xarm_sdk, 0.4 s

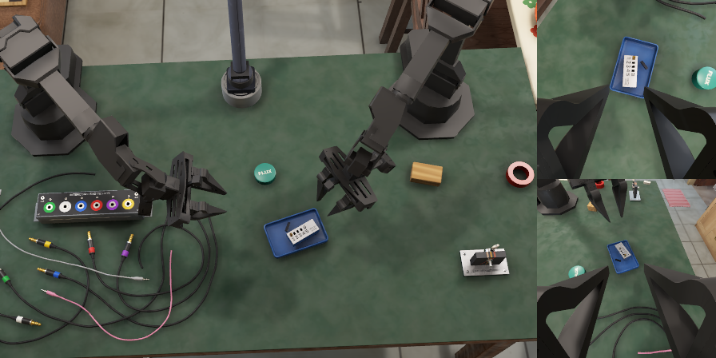R 393 -42 205, 6 77 -63, 100 -2 7, 40. L 373 181 121, 25 -41 -88, -87 -49 -2, 40. Camera 932 60 1441, -43 0 -90, 4 100 -2
right.set_servo_cartesian([392.9, -42.0, 205.0, 173.3, -50.3, 93.8])
right.set_gripper_position(517)
left.set_servo_cartesian([372.5, 181.2, 121.0, -178.4, -28.6, -61.7])
left.set_gripper_position(509)

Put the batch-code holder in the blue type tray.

right.set_servo_cartesian([393.0, -41.9, 204.9, 173.3, -50.3, 93.9])
left.set_servo_cartesian([368.6, 187.3, 139.3, -178.3, -28.3, -61.7])
